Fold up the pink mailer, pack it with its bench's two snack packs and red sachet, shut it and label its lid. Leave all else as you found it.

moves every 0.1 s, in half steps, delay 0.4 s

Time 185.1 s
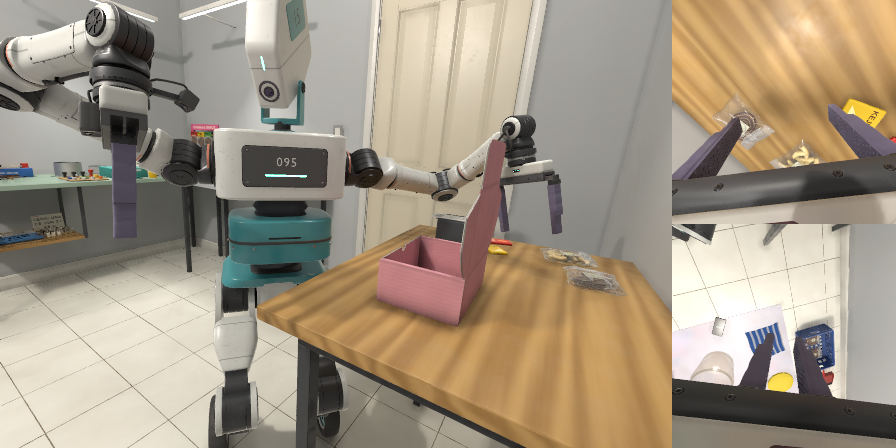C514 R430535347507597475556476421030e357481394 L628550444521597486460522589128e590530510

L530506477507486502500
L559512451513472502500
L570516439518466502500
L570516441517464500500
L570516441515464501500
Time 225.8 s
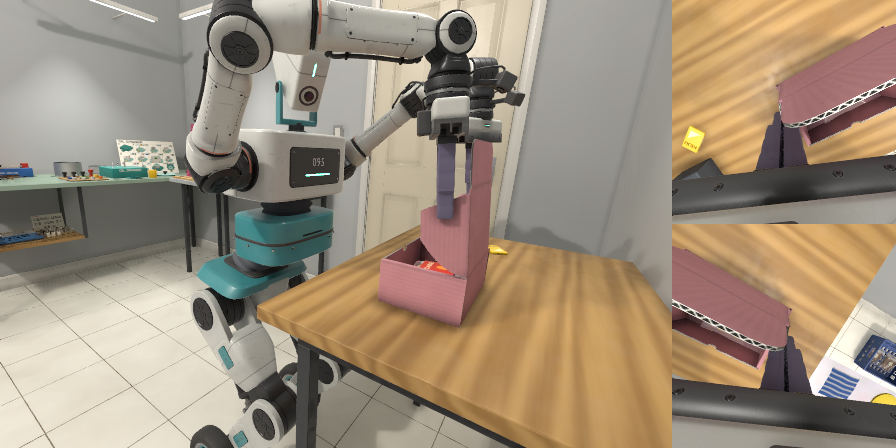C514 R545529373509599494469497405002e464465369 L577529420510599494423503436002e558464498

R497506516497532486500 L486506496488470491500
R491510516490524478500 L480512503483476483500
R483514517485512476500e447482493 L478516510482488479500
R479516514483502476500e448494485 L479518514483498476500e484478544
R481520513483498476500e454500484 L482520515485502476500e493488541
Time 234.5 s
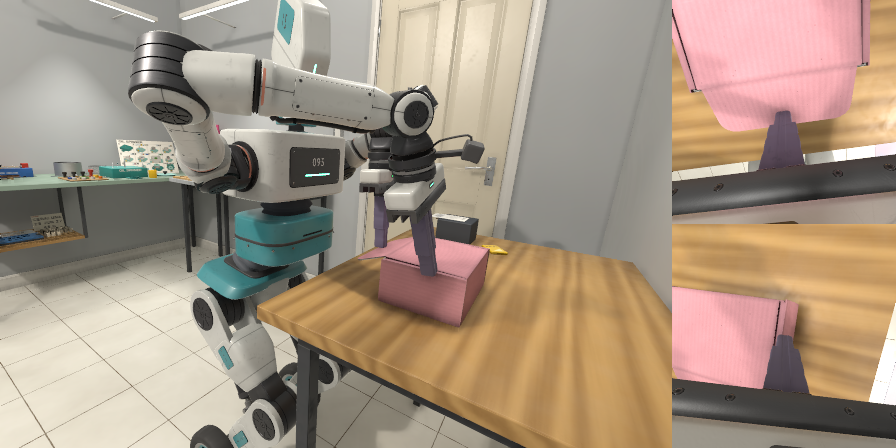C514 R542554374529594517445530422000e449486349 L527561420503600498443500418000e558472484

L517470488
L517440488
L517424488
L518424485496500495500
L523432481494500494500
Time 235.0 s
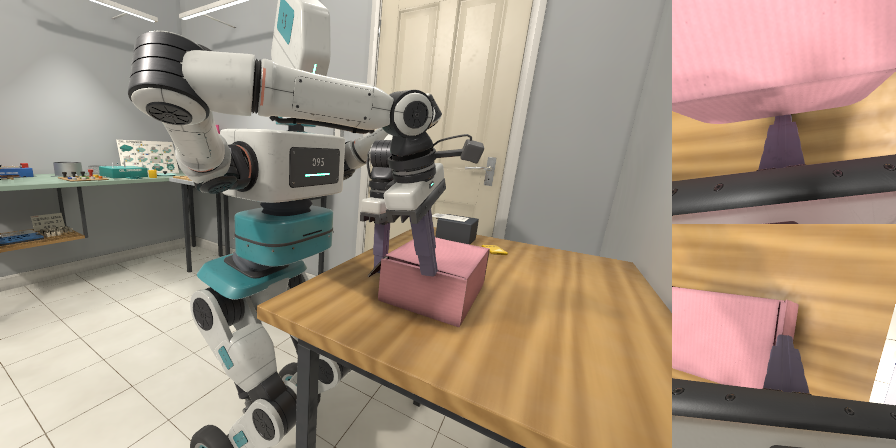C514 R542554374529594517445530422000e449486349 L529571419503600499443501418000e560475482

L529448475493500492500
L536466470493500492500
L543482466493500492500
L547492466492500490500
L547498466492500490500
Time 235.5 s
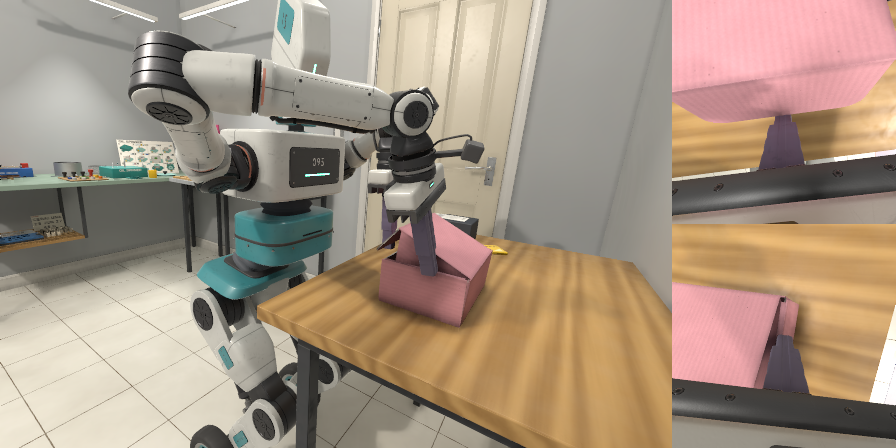C514 R542554374529594517445531422000e449486349 L533554417505600497443500418000e558470486

L542500470495500491500
L525502481496500495500
L510500492
hold
hold
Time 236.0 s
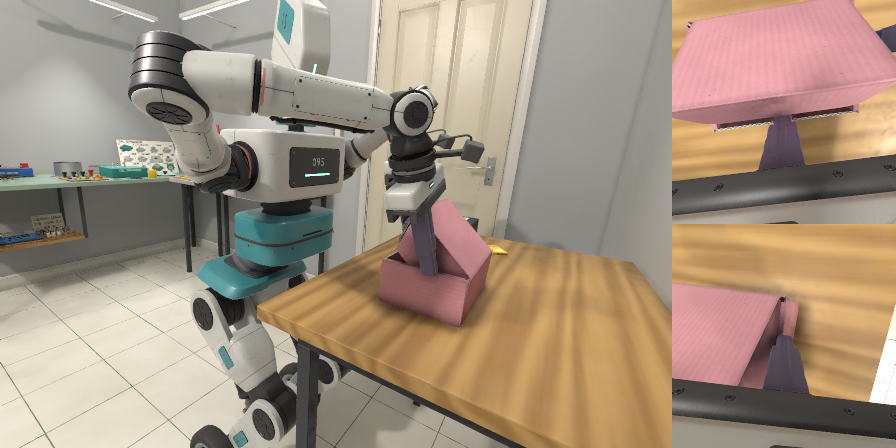C514 R542554374529594517445531422000e449486349 L542551410512599492443500418000e558470485

L506518498
L508536497500502500500
L501544502e502508493
R498512501 L493538505
R498494501 L493522505
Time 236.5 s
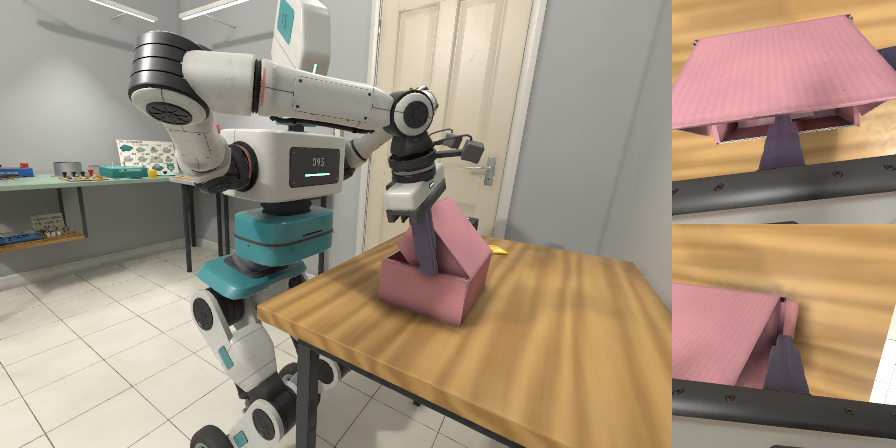C514 R542554374529594517445531422000e449486349 L546551407514598490443500418000e558471485

R497470499
R497438491506498500500
R495418480512498498500
R501414485516498498500
R512420498516496498500
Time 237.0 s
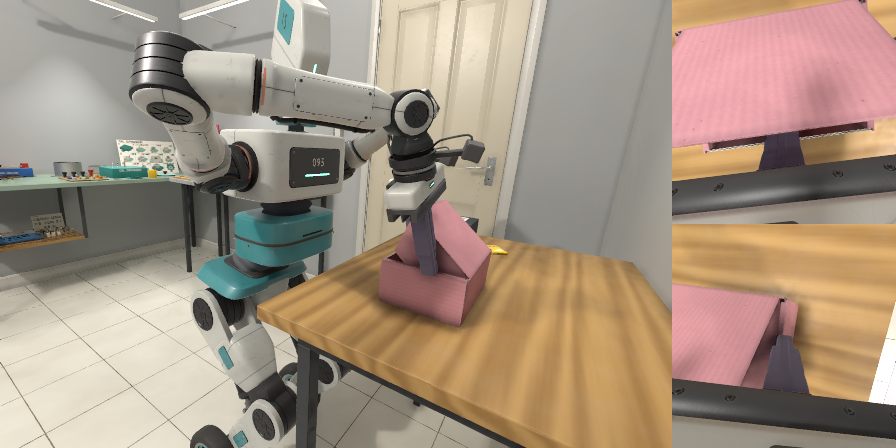C514 R542553374528595517445530422000e449485349 L545560408514598490442500419000e558473483

R535448526516496498500
R552480550516498498500
R554512563516498498500e547504513
R542532564516498497500
R512538547510498499500
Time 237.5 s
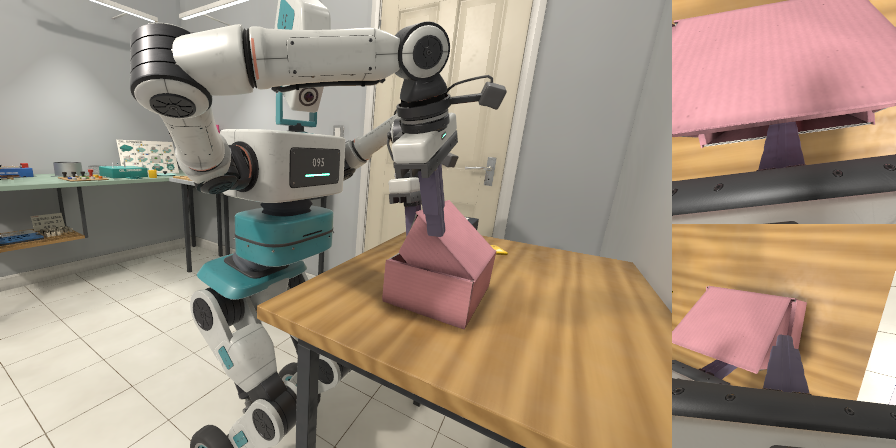C514 R543532372529591529448540425000e451483351 L545560408514598490442500419000e558473483

R486536526
R479534514
R481538513 L500494500
R488530508 L493460505
R493522505 L485426512
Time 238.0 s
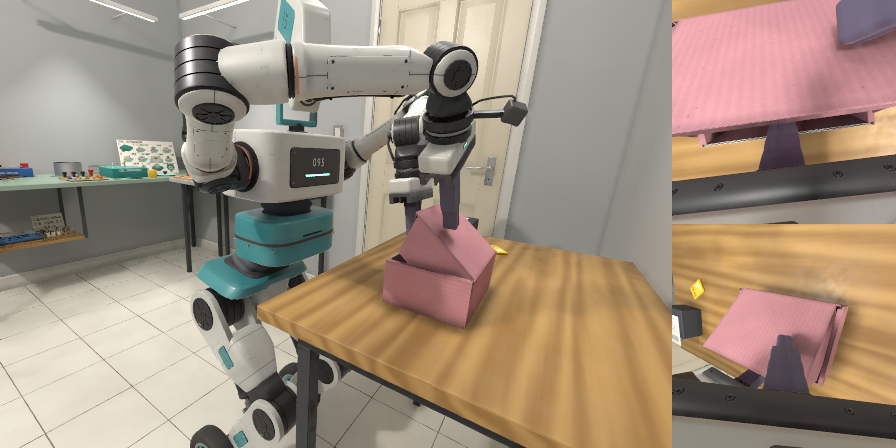C514 R552536386529587541449550430000e457486351 L545560408514598490442500419000e558473483

R492518503 L478426521
R492520503 L475444532
R492524503 L477448549
R494526502 L487446560499498498500
R496528501 L531458540492492496500
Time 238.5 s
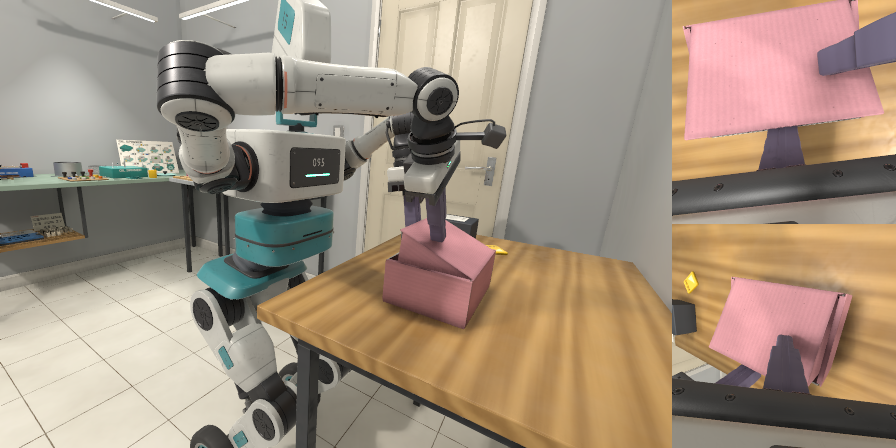C514 R549543389529587541450550430000e455488350 L543552409514598490442500419000e557470486

R496526501 L581474512485484493500
R498526501 L606486499480480492500
R500524500 L609488502480478490500e518508555
L608490506478478491500e517510560
R501504497500500500530 L608490510473478490500
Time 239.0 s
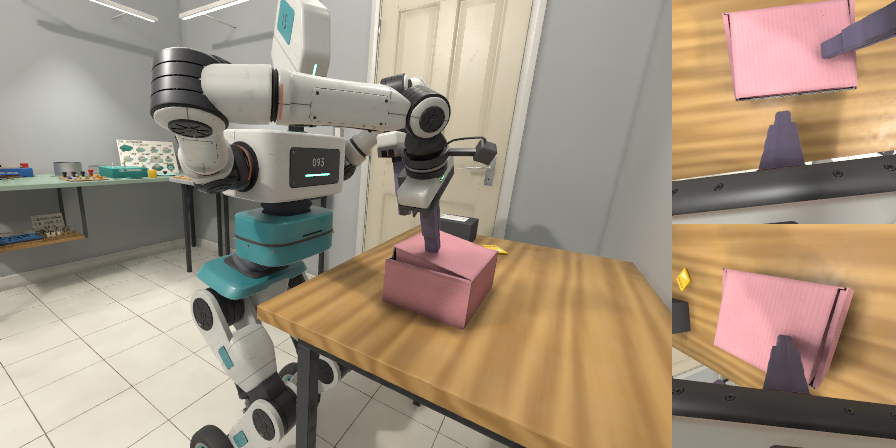C514 R547549390529586541450550430000e454490348 L544536421517597485445497416000e558463503

R501494497 L608492517471476491500
R501484497 L605492522471476491500
R500478500 L599492528472478493500
R501478502 L594492532470478494500
R500478500497498499500 L588494539468478494500e507538578
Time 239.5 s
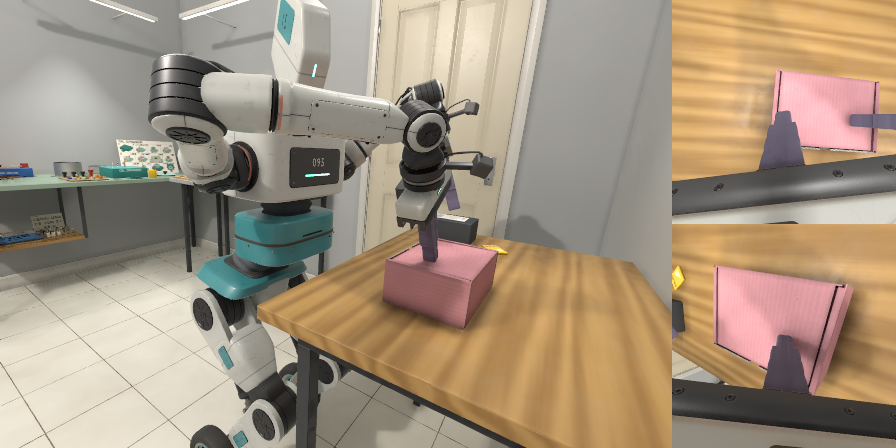C514 R547553390529586541450550430000e454491348 L574533423529590469463481409000e564468520

R499478498497492497500 L583496543469480496500e503544580
R497480497493482492500 L574494546467480497500e499552581
R496482495490474489500 L569498550467482497530e498566579
R495482491487470488500 L561498553467482497500e493574581
R494484489485468488500 L554500557466482499500e487586577
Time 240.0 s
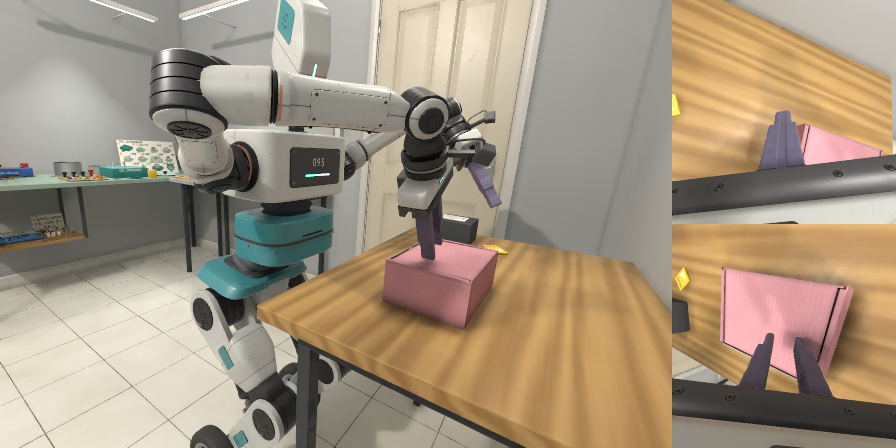C514 R547547390529587540451550428030e453489349 L600531432542577452480456412000e566479541

R492486488485468488500 L547500560466484501500
R493486487487468488500 L540502564466486501500
R493486486488466489500 L532500565464488500500
R491488486488466489500 L523504566465488502500
R491488486488468489500 L517504566465488502500
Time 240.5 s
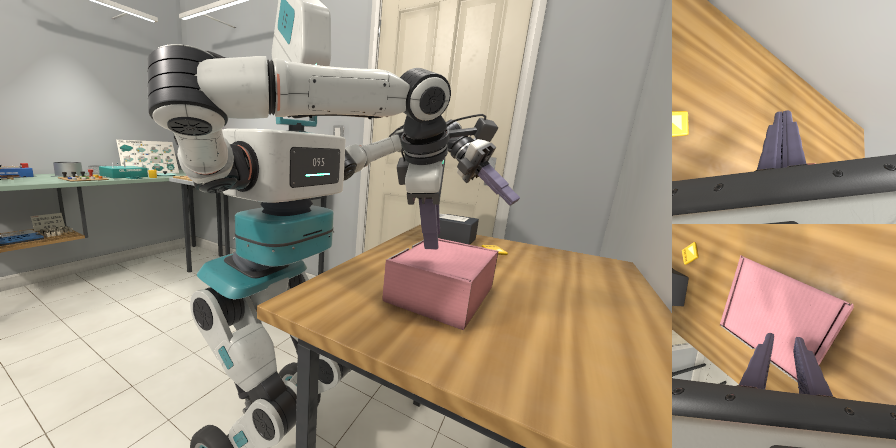C514 R546542387528588538477545414030e453489349 L617531447553558438493431428021e563500563

R490490484488468489500e494496500 L510504569465490502500
R491490486488468489500 L503506569465492504500
R491488486488468489500 L497508569465494504500
R490488484490468489500 L490508567465496504500e415568530
R492490484490468489500 L484508567467496503500
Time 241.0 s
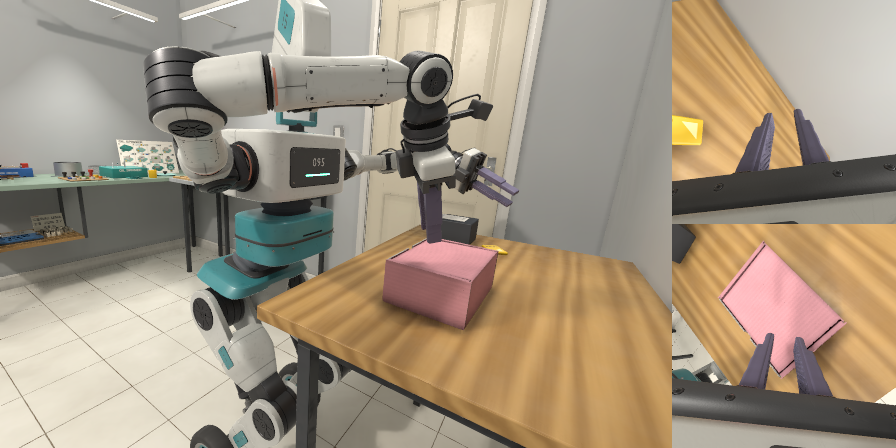C514 R543539383526590536510535407030e452489348 L624531465560536429501410455030e547522580

R490490484488466489500 L477508572475496502500
R490490484488466489500 L471510578484498503500e407560508
R490490484488468489500 L462510579490500501500e406574493
R493490486488468491500 L455512576e407572482
R491488486488466491500 L449514571
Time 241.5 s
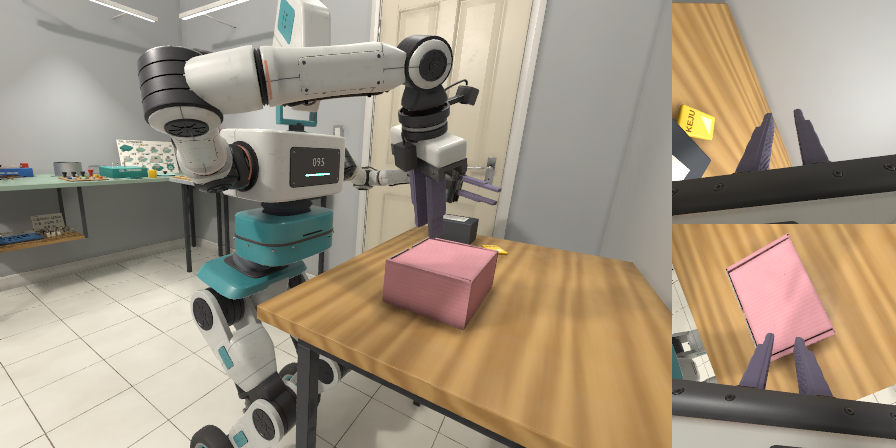C514 R541536379524591534542522412030e451490348 L621534484563514424506401486030e523538588

R491490486488466491500 L447514566e414526486
R493492486490472491500 L451514553e426502495
R492494490493476492500 L455512541e436486499
R495494491494480494500 L459512534e436436518
R498496494495488498500 L464512530e444388533
